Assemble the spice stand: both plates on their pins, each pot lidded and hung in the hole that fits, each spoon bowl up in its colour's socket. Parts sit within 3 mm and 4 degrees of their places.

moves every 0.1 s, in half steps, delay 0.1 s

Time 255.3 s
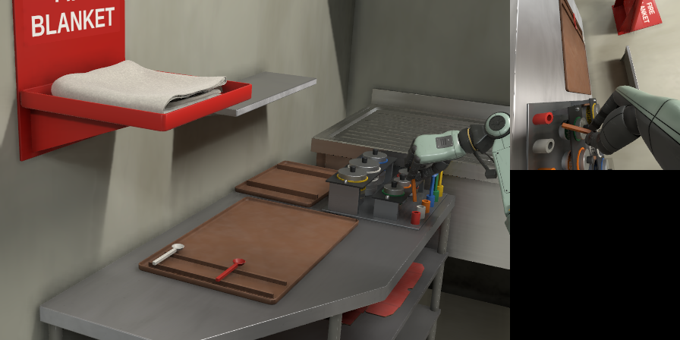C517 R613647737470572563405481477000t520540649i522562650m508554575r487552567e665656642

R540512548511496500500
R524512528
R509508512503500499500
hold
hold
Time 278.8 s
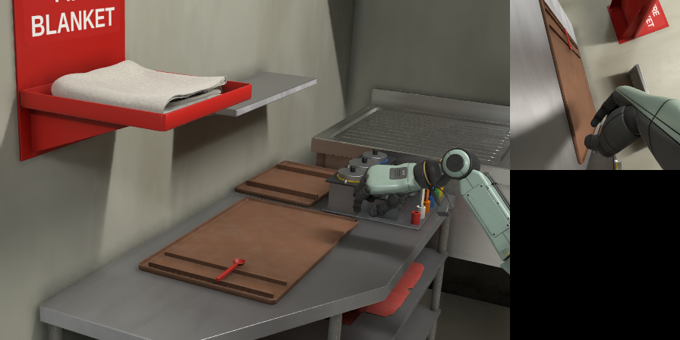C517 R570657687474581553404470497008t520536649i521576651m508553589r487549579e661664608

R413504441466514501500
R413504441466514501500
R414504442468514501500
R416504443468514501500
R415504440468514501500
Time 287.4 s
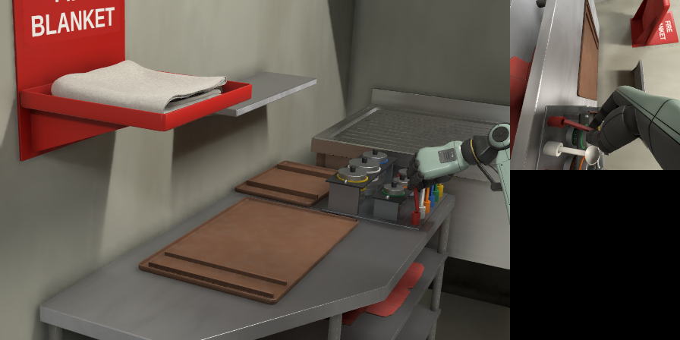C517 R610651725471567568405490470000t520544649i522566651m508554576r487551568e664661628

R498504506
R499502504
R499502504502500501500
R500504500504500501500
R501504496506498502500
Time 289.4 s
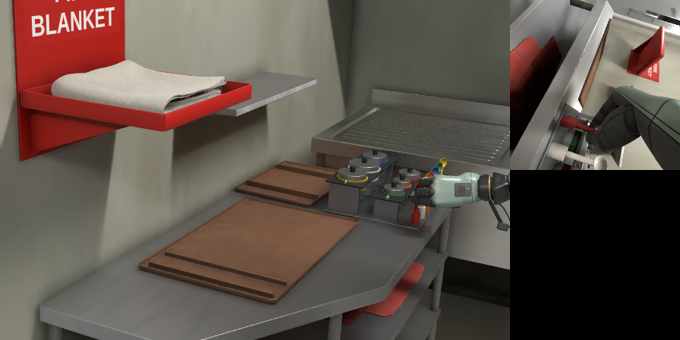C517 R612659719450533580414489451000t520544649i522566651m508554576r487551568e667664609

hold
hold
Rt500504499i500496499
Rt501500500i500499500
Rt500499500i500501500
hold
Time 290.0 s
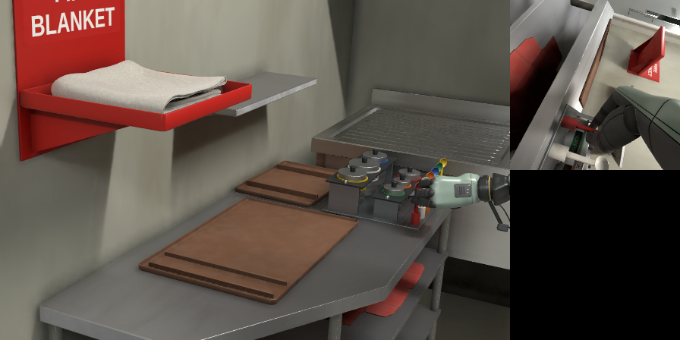C517 R612659719450533580414489451000t520542649i522567651m508554576r487551568e667664609

Rt500499500i500501500
Rt500499500i500501500
Rt500496500i499505500
hold
Ri499505500m500499503r500499503
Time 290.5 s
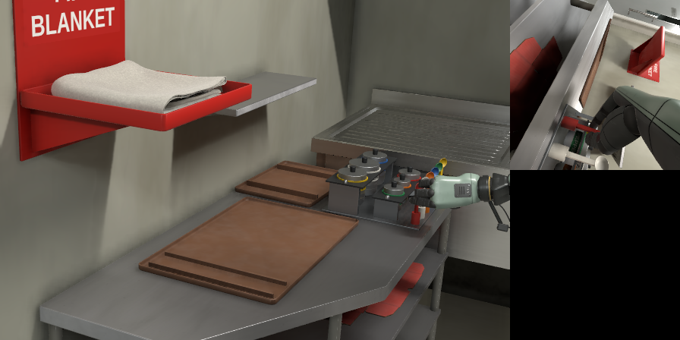C517 R612659719450533580414489451004t520539649i521571651m508554576r487551568e667664609

Rt500501500m500500505r500499506
Rm500499509r500499506
Rr500499507
Rm500501505r500499506
Rm500500503
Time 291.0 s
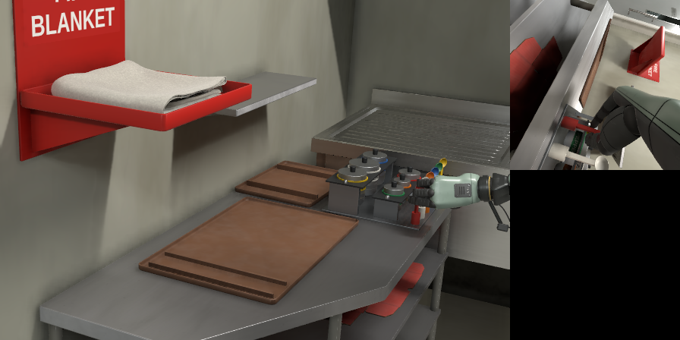C517 R612659719450533580414489451004t520540649i521574651m508553585r487549577e667664609

Rm500500503
R506496489t500497500i500502500r500500501
R519486471t499494500i499505499m500500502
R527462471499502497500t499492500i499507499m500500502
R530430494498502495500t500494500
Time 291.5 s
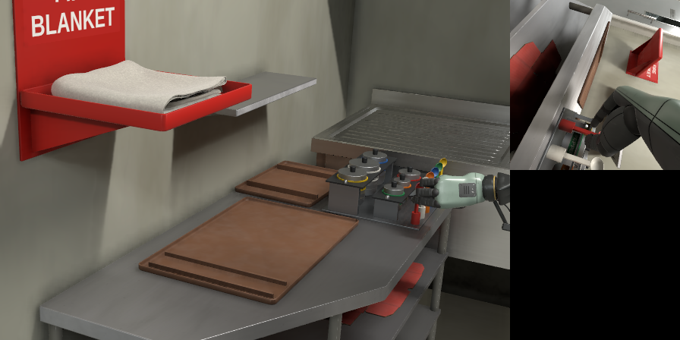C517 R615655715451534580413490451011t519535649i521577650m508553589r487549579e667665606

R529410514495500490500
R529404525494500487500
R530402528493500489500
R530402528493500489500
R529402525496500488500
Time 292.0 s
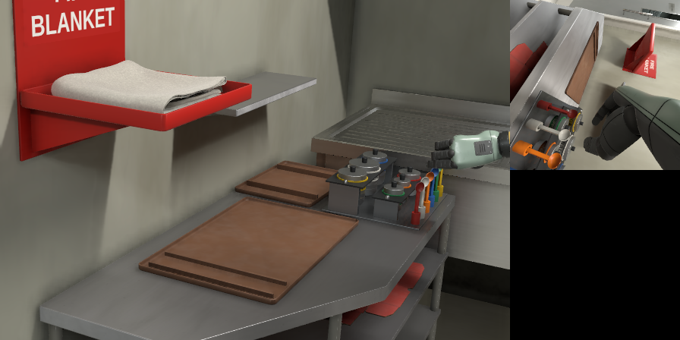C517 R624629720455543578413496452016t520532649i520580650m508553590r487549579e670660631

R531404526496500488500
R529426525495500490500
R526464522496500494500
R519490517497500497500
hold
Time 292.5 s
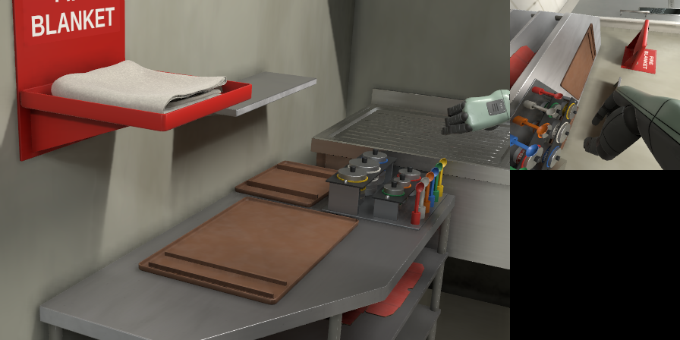C517 R632614726458549576413501451016t520532649i520580650m508553590r487549579e674651652

hold
hold
hold
hold
hold
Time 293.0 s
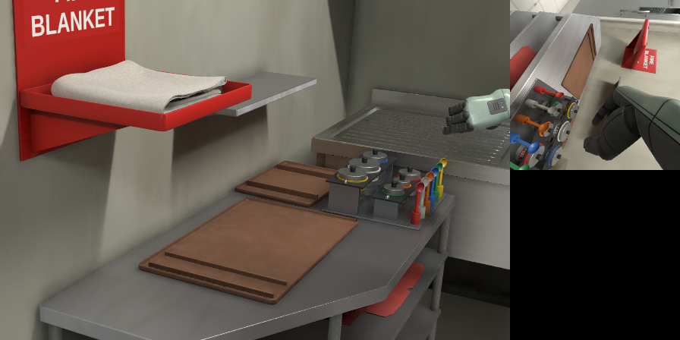C517 R632614726458549576413502452016t520532649i520580650m508553590r487549579e674651652

hold
hold
hold
hold
hold
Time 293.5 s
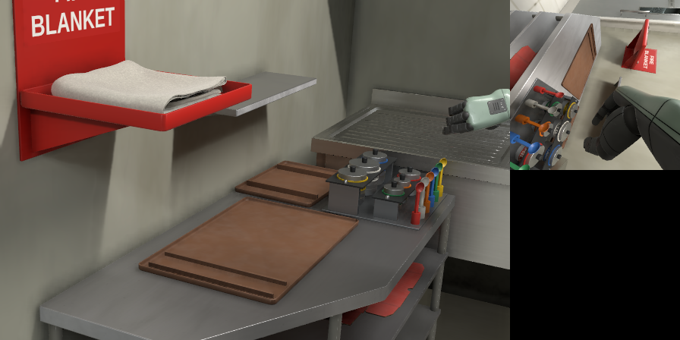C517 R632614726459549576413502452016t520532649i520580650m508553590r487549579e674651652

done
